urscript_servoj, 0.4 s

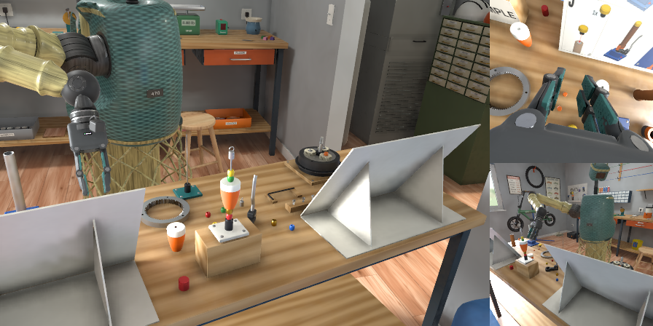R joints 143 66 32 134 65 63 83, 641 -353 133, 54 -11 -84, -22 -98 -1, 33. Torso joints 554. Camera 1502 -578 613, -72 54 -44, 58 81 5
servoj([2.5005, 1.1483, 0.5663, 2.3374, 1.1321, 1.1022, 1.4422])
rq_move(179)
set_torso([0.554])

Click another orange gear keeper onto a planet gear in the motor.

servoj([2.3896, 1.1283, 0.5384, 2.3341, 0.9917, 1.0575, 1.5373])
